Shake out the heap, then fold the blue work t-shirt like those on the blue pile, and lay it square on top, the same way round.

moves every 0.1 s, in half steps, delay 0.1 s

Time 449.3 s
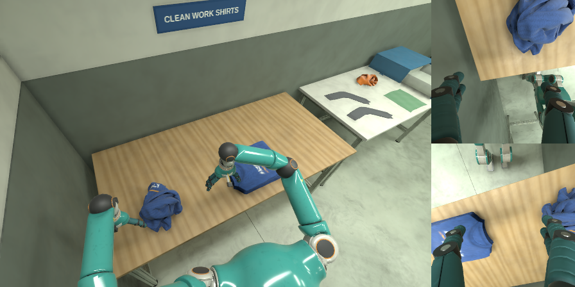C550 R517706365500600499403500475126t500425646i512574647m488574647e584680372 L418713315500600500597500525126t500575645i512426647m488426647e445654246

hold
R500494500 L500494500
R500482498e502482496 L500482500e485500491
R500466496502500500500e501464492 L502466498502500500500e475492486
R500452496e503452488 L500454498e475480486
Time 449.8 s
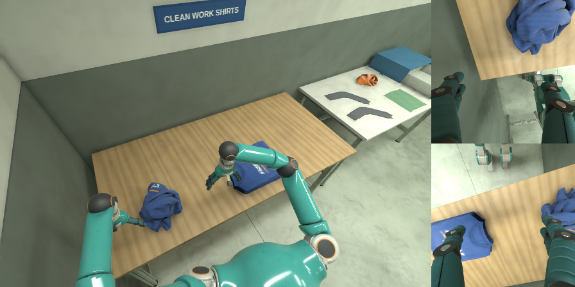C550 R517701365500600500403500475126t500425646i512574647m488574647e584676371 L418708315500600501597500525126t500575645i512426647m488426647e442654244

R502444498502500500500e501448486 L500446498e479476491
R502444500e501452486 L502446500500500502500e482474493
R500448500e501454486 L502450500502500502500e483472491
R500454498e503454484 L500456498e484472493
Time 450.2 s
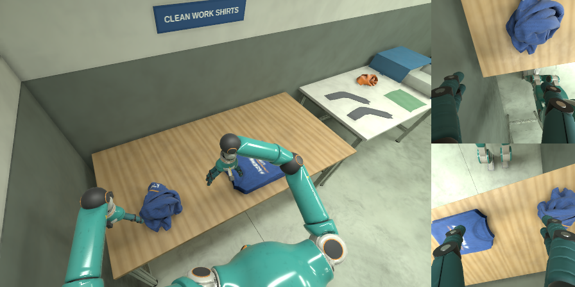C550 R517689365500600501403500475126t500425646i512574647m488574647e584665368 L418696314499600502597500525126t500575645i512426647m488426647e438648242

R500458498502500502500e503458484 L500460498e482474495
R500460498e503460484 L500458500e480476495
R500458500e503458478 L500458500e478478495
R500460500e500458474 L500460500e472488498
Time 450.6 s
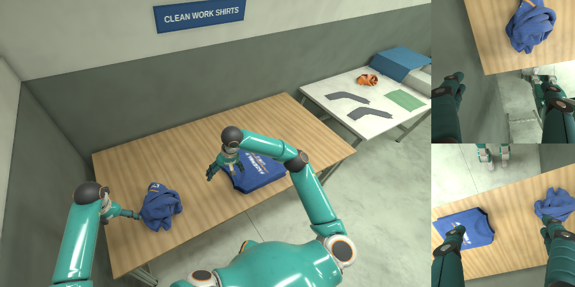C550 R517680364499600502403500475126t500425646i512574647m488574647e584655364 L418687314499600502597500525126t500575645i512426647m488426647e433643242

R500466502498500498500e500462472 L500466502e462504504
R498480504e502468470 L500478506498500498500e443548520
R497500508496500498500e501484478 L498496506e434600540
R497510508e499500492 L496510504498498498500
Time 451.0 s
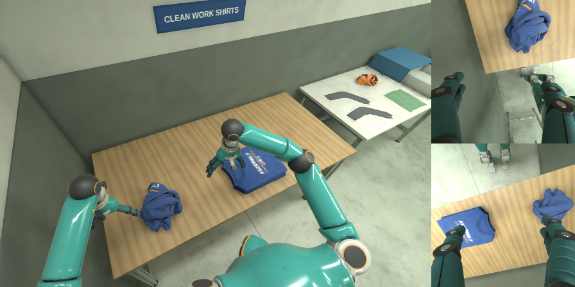C550 R517675365500600500403500475126t500425646i512574647m488574647e584648357 L418682314500600501597500525126t500575645i512426647m488426647e422653245

R498510504 L500508506498500500500
L502494502
hold
hold
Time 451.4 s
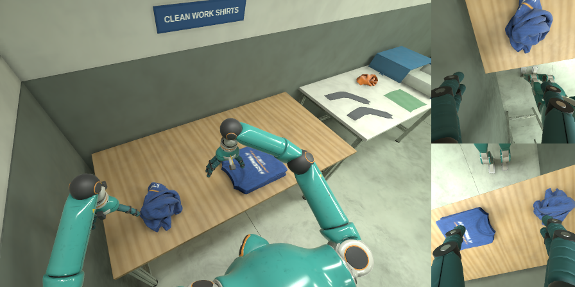C550 R517676365501600499403500475126t500425646i512574647m488574647e584649358 L418683315500600500597500525126t500575645i512426647m488426647e421657248

hold
hold
R500498500
hold
hold
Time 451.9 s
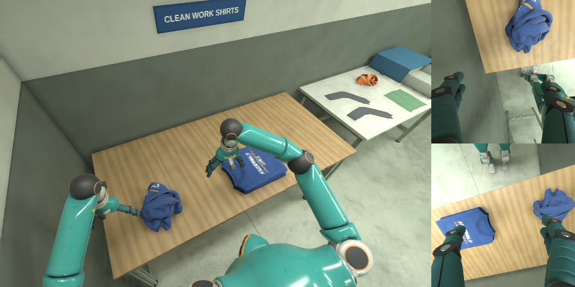C550 R517676365501600499403500475126t500425646i512574647m488574647e584649358 L418683315500600500597500525126t500575645i512426647m488426647e421657248

hold
R504500502500504502500t500508500i500492500m500492500 L504500504t500492500i500509500m500509500
R508500501500510502500t500512500i500488500m500488500e516492503 L509498509t500488500i500512500m500512500e499504508
R514502505500516502500t500511500i500489500m500489500e524484504 L515498515502500500500t500489500i500511500m500511500e497506512
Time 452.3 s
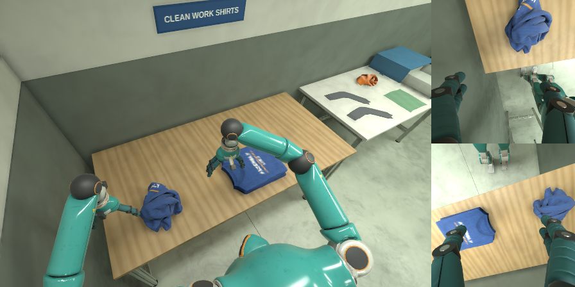C550 R517676366500600499402500479117t500432646i512566647m488566647e586649358 L418683316500600500597500525117t500568646i512434647m488434647e421657249

R518502507502522502500t500509499i500490499m500490499e532480504 L519498519504500502500t500491500i500504500m500504500e495510516
R522504507502528502500t500507500i500489500m500489500e536480506 L521502523504500502500t500496502i500504501m500504501e495512518
R524502506502532504500t500506500i500489500m500489500e540478503 L524500525504500502500t500503500i500502500m500502500e497506518
R525504508502532504500t500506500i500495500m500495500e542478501 L526502526504500500500t500501499i500504499m500504499e497502518
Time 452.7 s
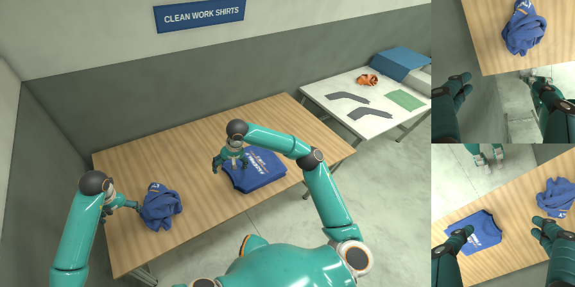C550 R522677367498600501400498499094t500442646i512553647m488553647e593644359 L423683321499600503597500525105t500562647i512440647m488440647e420659253

R527504510502532504500t500507500i500496500m500496500e542474499 L526500526506500502500t500499498i500502499m500502499e499500518
R527508510500532504500t500507500i500497500m500497500e542478499 L526504524t500496500i500499500m500499500e499502518
R527504508502532504500t500503501i500494500m500494500e538486500 L526502524504500500500t500487501i500509501m500509501e499498518
R527502508502532504500t500499500i500498500m500498500e536494502 L526500526506500500500t500498500i500501500m500501500e501496516
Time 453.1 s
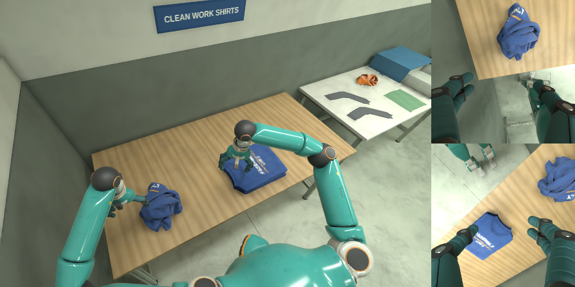C550 R528678369496600504403495523082t500449646i512549647m488549647e602640359 L428683326498600506597500525099t500558646i512442647m488442647e420659257

R527508510502534504500t500500499e534500504 L526504524504500502500t500494501i500506501m500506501e501498516
R527510510500534504500t500511499i500491500m500491500e532500504 L526506524504500502500t500505499i500496499m500496499
R527504510502532504500t500503500i500501500m500501500 L524504525506500502500
R527506508502532504500 L524506525e499504516
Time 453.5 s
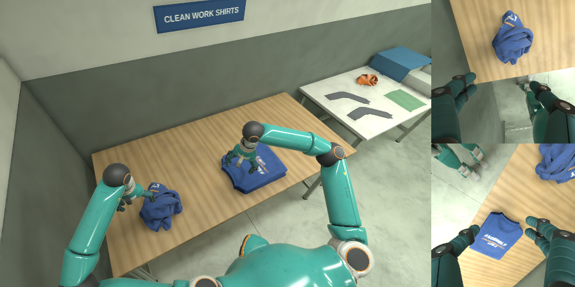C550 R534680371494600506412492546072t500455646i512543647m488543647e609639359 L434685332497600509597500525097t500557646i512444647m488444647e420660262

R527506508502532504500t500496500 L524504525504500500500e501498516
R529506510502532504500 L524506525506500500500e501502520
R527506510502532504500 L524506525506500502500e501504522
R527508508502532504500 L524508525504500502500
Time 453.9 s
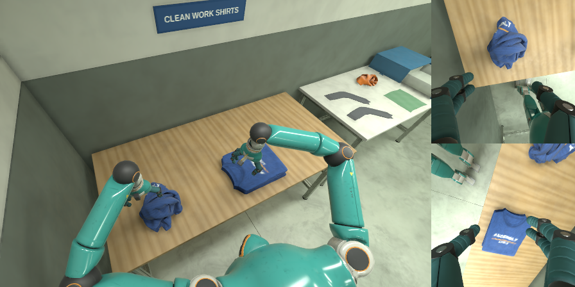C550 R539681373494599510426489566080t500451646i512548647m488548647e616639359 L439686337497599513597500525100t500559645i512442646m488442646e420661266

R529506508502532504500 L524506525504500502500
R529506510500532504500 L523506523504502500500
R529508510500532502500 L523508523506500500500
R527508510502532502500 L523508523506500502500
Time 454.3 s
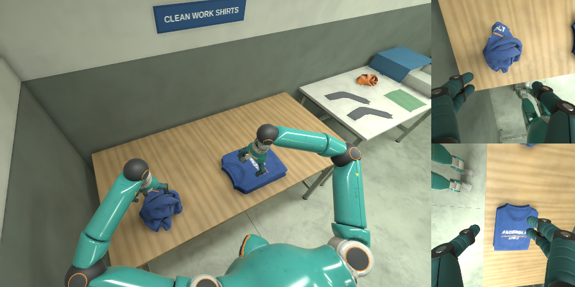C550 R546683375494599513445486582080t500451646i512548647m488548647e623639359 L444688342496599516597500525100t500559645i512442646m488442646e420662271

R527508510502532504500 L523508523504500502500
R529508508502532504500 L523508523504500502500
R531508508502532504500 L523508523504500500500e505498522
R529506510502532506500 L521508523504500500500e505492516
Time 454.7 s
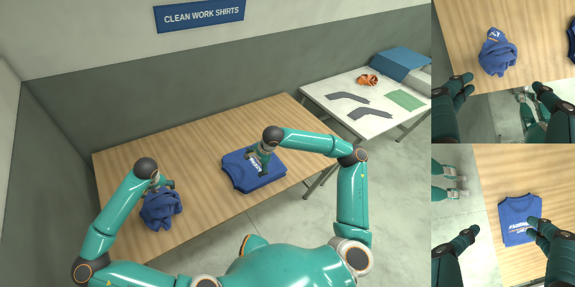C550 R552685378495599516467483593080t500451646i512548647m488548647e629640358 L449690347495598519597500525100t500559645i512442646m488442646e421664276

R529508510502532508500 L521508523504500502500e505496518
R531508510501530510500 L523508523504500502500
R531508510501530512500 L523510523504500500500
R531508510501530514500 L521512523504500500500
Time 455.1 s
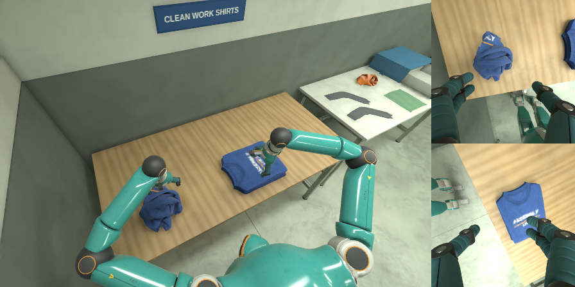C550 R558686380492598519491480598080t500451646i512548647m488548647e637641356 L454692352495598521597500525100t500559645i512442646m488442646e422664281

R531508508501530512500 L521512523506500502500
R531510508501528512500 L523512523
R531510510503528514500 L521514521504500502500
R533510510503530514500 L521516521504500502500
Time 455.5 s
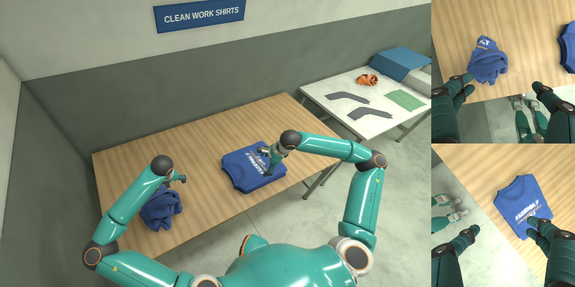C550 R565688382486596523515479597080t500451646i512548647m488548647e646643353 L459695357493597525597500525100t500559645i512442646m488442646e424666286

R533508510501530514500 L521516521504500500500
R531508510501530514500 L521516523504500500500
R531510510501530514500 L521516523504500502500
R533512510501530512500 L521518523504500502500
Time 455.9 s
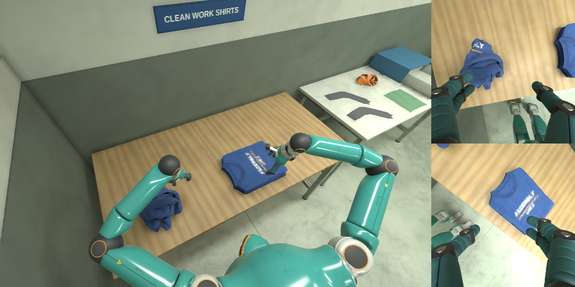C550 R572690384482595527538481590080t500451646i512548647m488548647e655645349 L463698362493596527597500526100t500559645i512442646m488442646e426668291

R533510510501528512500 L521518521504500500500
R533510510501528514500 L521520521504500500500
R533510510503530514500 L521520521504500502500
R533510510503530514500 L521520521504500502500
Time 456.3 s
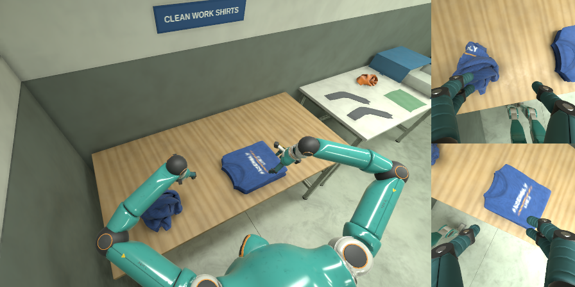C550 R579693386480592533559485579080t500451646i512548647m488548647e662647344 L468703367492595530597500526100t500559645i512442646m488442646e428671296

R533512510501530514500 L521520521506500502500
R533512510501530514500 L519522519
R533512510501530512500 L519522519504502500500
R533510508501530512500 L519522521504500500500
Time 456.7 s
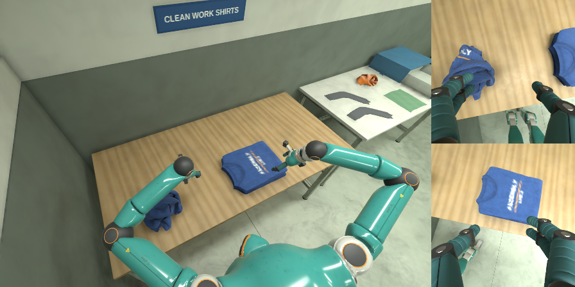C550 R586695389479590539577491563080t500451646i512548647m488548647e669649339 L472707371492594533597500525100t500559645i512442646m488442646e430674300

R533510510503528514500 L519522521504500502500
R531510510503526512500 L517520519504500502500
R527508508501524510500 L517518515504500500500
R518508505501518508500 L513514511
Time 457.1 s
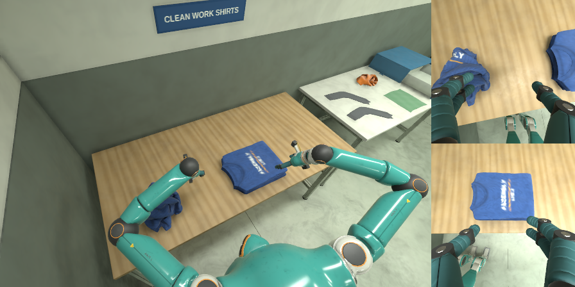C550 R593697391479587544589498546080t500451646i512548647m488548647e674650334 L476712375491593536597500525100t500559645i512442646m488442646e432676303

R514506503500512506500 L506510508
L502504504
hold
L500500500
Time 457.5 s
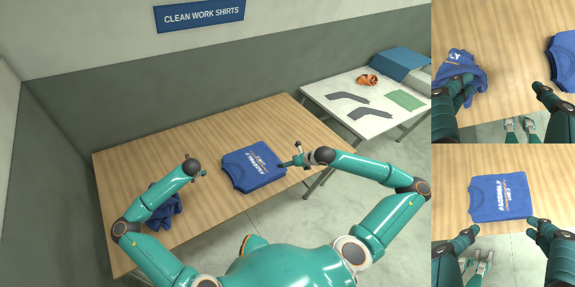C550 R595698391479587546591500542080t500451646i512548647m488548647e675650332 L477713377491593536597500525100t500559645i512442646m488442646e433677304

hold
B501500501
B509502508
R500500502 B522505522
L496504506500500500500 B537509536
B548512546
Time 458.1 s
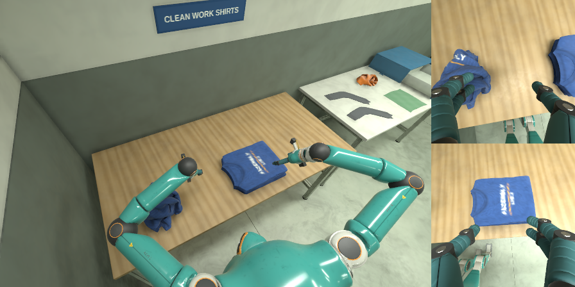C550 R584697400476586545588500547080t500451646i512548647m488548647e667650347 L467712378488593536595500531100t500559645i512442646m488442646e426677304

B552514551
B550514549
B542511542
B530507530
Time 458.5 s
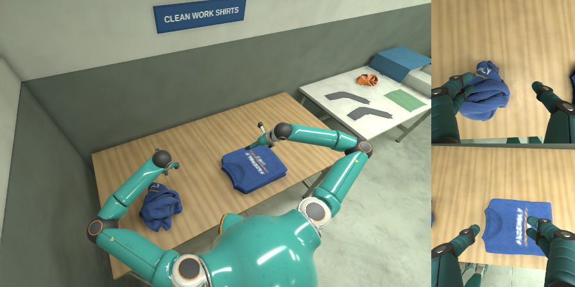C550 R551698423471587540581500559080t500451646i512548647m488548647e642650381 L439713384484593534590500544100t500559645i512442646m488442646e410677304

B515504515
hold
hold
hold
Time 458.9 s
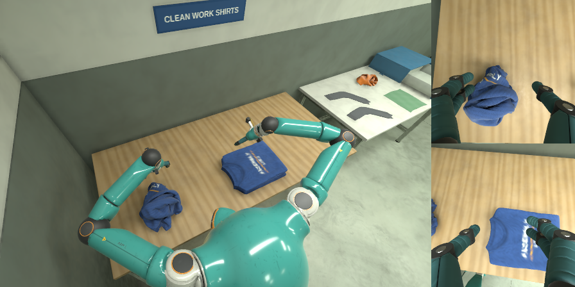C550 R546698425469587540579500561080t500451646i512548647m488548647e637650386 L434713384483593533588500547100t500559645i512442646m488442646e407677303

hold
hold
hold
hold
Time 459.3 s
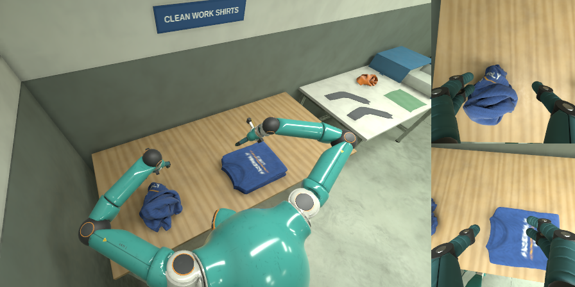C550 R545698425469587540579500561080t500451646i512548647m488548647e637650386 L434713384483593533588500547100t500559645i512442646m488442646e407677303

hold
hold
L496512504
L492526506498500498500
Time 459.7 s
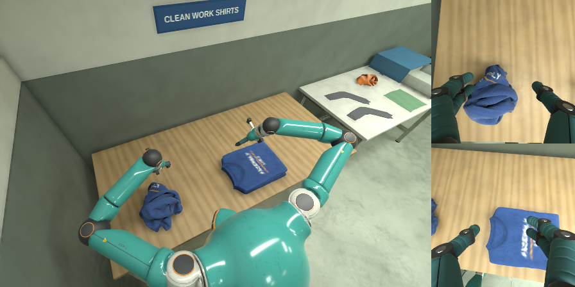C550 R545698425469587540579500561080t500451646i512548647m488548647e637650386 L434714384483593533588500547100t500559645i512442646m488442646e407678303

L491542509496500498500
L487554511496500498500
L485568513494500496500
L483578515494502496500
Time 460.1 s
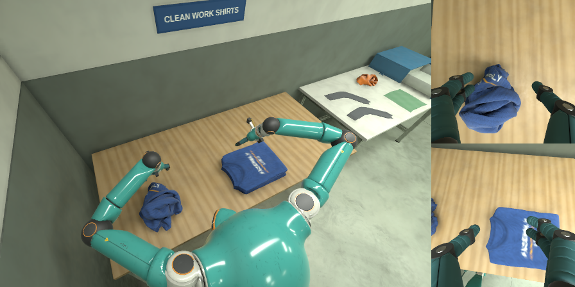C550 R545698425469587540579500561080t500451646i512548647m488548647e637650386 L431725387485594529588500547100t500559645i512442646m488442646e408683304

L485582515494502496500
L489580515494500496500
L489580513492500497500
L491582511494500496500
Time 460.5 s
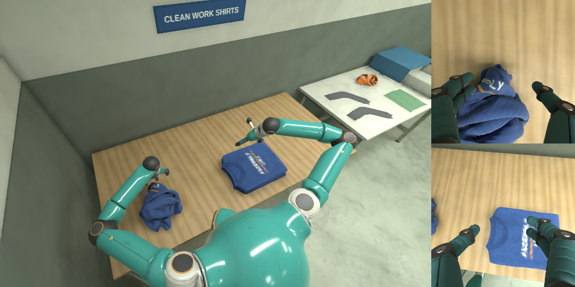C550 R545698425469587540579500561080t500451646i512548647m488548647e637650386 L429743390488596524589500546100t500559645i512442646m488442646e410691306

L495582510494500498500
L495580508496500498500
L497574508496500498500
L496564506496500498500
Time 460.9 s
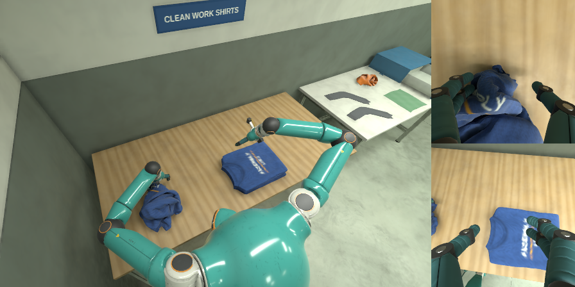C550 R545698425469587540579500561080t500451646i512548647m488548647e637650386 L427761392490597520589500546100t500559645i512442646m488442646e413699309

L498548504
L500534502500500498500
L500518502
L500504502500500500500
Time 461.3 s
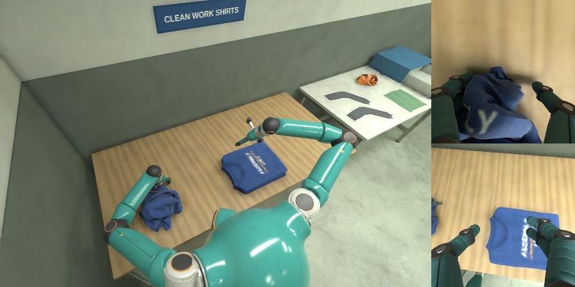C550 R545698425469587540579500561080t500451646i512548647m488548647e637650386 L427768392491598519589500546100t500559645i512442646m488442646e415702310

L500502500
Lm500501501
Lt500493500i500505500m500506501
Li500506500m500507501
Lt500495500i500506500m500506500
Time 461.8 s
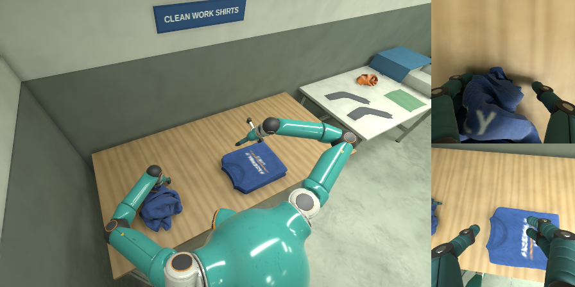C550 R546698425469587540579500561080t500451646i512548647m488548647e637650386 L427768392490598518589500546096t500556645i512444646m488442646e415702310

Li500506500m500506500
Li500506500m500506500
Lt500499500i500506500m500506500
Lt500498500i500506501m500507501
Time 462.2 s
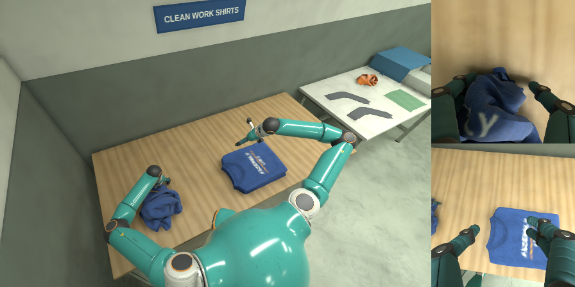C550 R545698425469587540579500561080t500451646i512548647m488548647e637650386 L427768392490598518589500546087t500553645i512451646m488447646e415702310

Lt500497500i500506500m500507501
Lt500496500i500505500m500507501
Li500505500
Lt500497500i500505500m500506500
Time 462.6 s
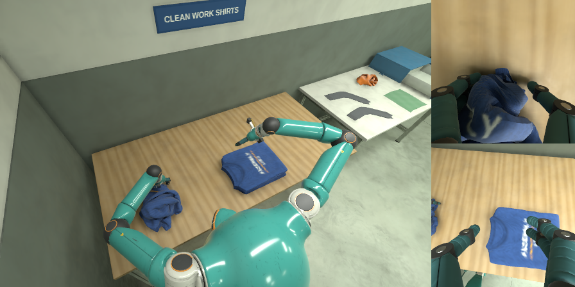C550 R545698425469587540579500561080t500451646i512548647m488548647e637650386 L427768392490598518589500546079t500550645i512457646m488451646e415702310

Lt500497500i500505500
Lt500496500i500505500m500506500
Lt500496500i500505500m500506500
Lt500496500i500505500
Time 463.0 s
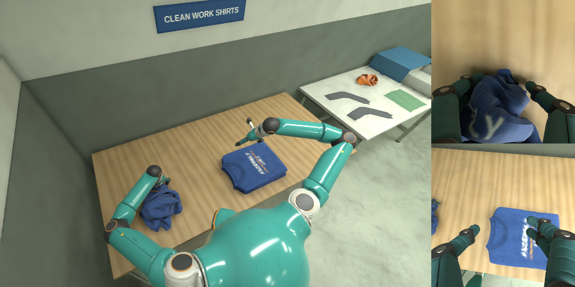C550 R545698425469587540579500561080t500451646i512548647m488548647e637650386 L427768392490598518589500546071t500546645i512462647m488455646e415702310

Lt500495500i500505500m500506501
Lt500495500i500505500m500506501
Lt500495500i500505500
Lt500495500i500505500m500505500
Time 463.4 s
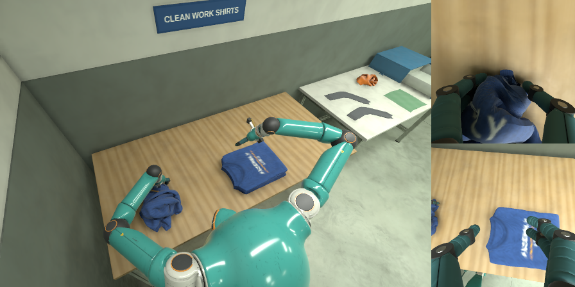C550 R545698425469587540579500561080t500451646i512548647m488548647e637650386 L427768392490598518589500546061t500541645i512467647m488459646e415702310

Lt500495500i500505500m500505500
Lt500495500i500505500m500505500
Lt500495500i500505500m500505500
Lt500495500i500505500m500505500
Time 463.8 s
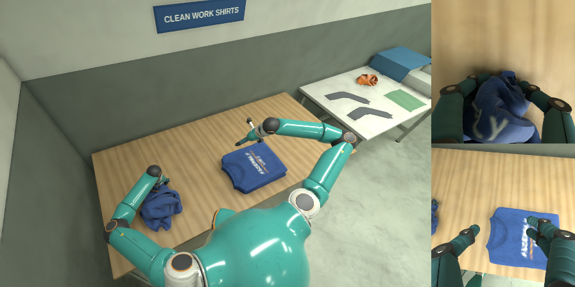C550 R545698425469587540579500561080t500451646i512548647m488548647e637650386 L427768392490598518589500546051t500535645i512472647m488462646e415702310

Lt500495500i500505500m500505500
Lt500495500i500506500
Lt500495500i500506500m500505501
Lt500495500i500506500
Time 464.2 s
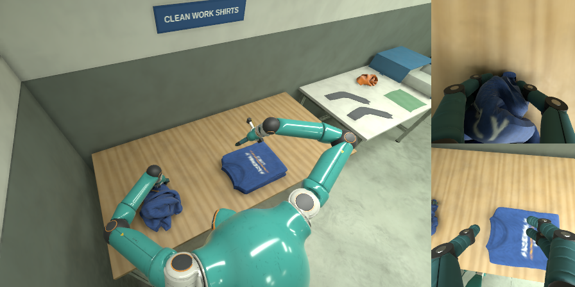C550 R545698425469587540579500561080t500451646i512548647m488548647e637650386 L427768392490598518589500546041t500529646i512477647m488465646e415702310

Lt500495500i500506500m500505501
Lt500495500i500506500m500505500
Lt500495500i500506500m500505500
Lt500495500i500507499m500506500
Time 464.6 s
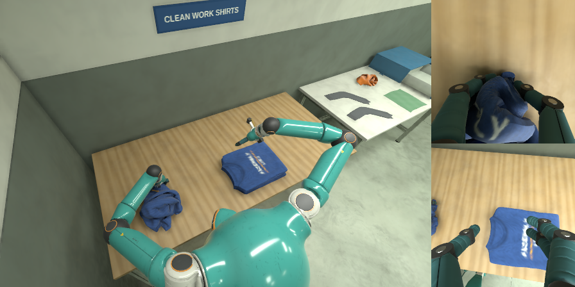C550 R546698425469587540579500561080t500451646i512548647m488548647e637650386 L427768392490598518589500546031t500524646i512483647m488469647e415702310

Lt500494500i500507499
Lt500494500i500507499m500505500
Lt500494500i500506500m500505500
Lt500494500i500506500m500505500
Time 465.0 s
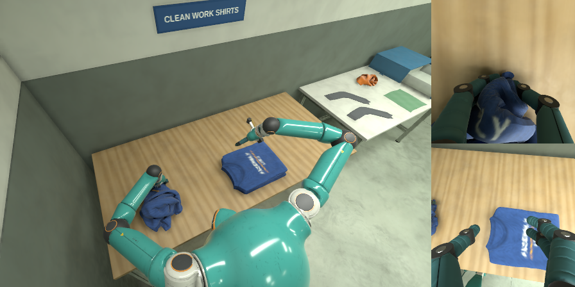C550 R545698425469587540579500561080t500451646i512548647m488548647e637650386 L427768392490598518589500546021t500519646i512489647m488473647e415702310

Lt500494499i500506499m500505500
Lt500493499i500507499m500505500
Lt500493499i500507499m500505500
Lt500496499i500507499m500505500
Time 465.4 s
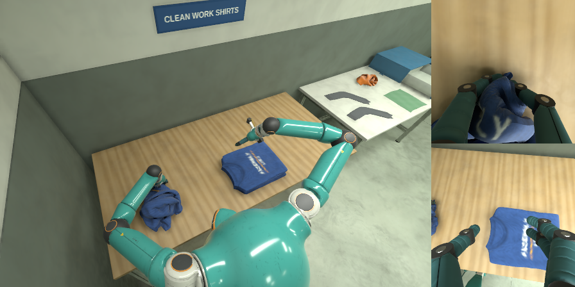C550 R545698425469587540579500561080t500451646i512548647m488548647e637650386 L427768392490598518589500546013t500514646i512492648m488476647e415702310

Lt500499499i500503499m500505500
Lm500505500
Lm500505500
Lm500506500
hold
Lm500506500
Lt500493497i500507497m500505498
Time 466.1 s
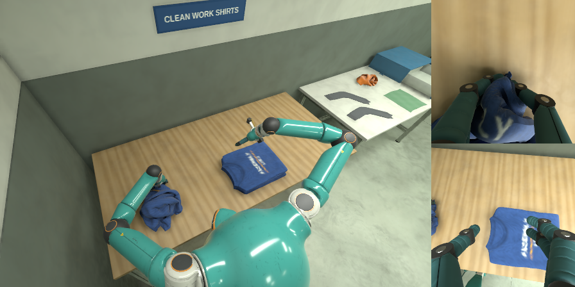C550 R546698425469587540579500561080t500451646i512548647m488548647e637650386 L427768392490598518589500546010t500515646i512494648m488482647e415702310

Lt500482492i500515493m500513495
Lt500473485i500522488m500520491
Lt500471484i500523487m500521491
Lm500517492
Lt500473485m500516493
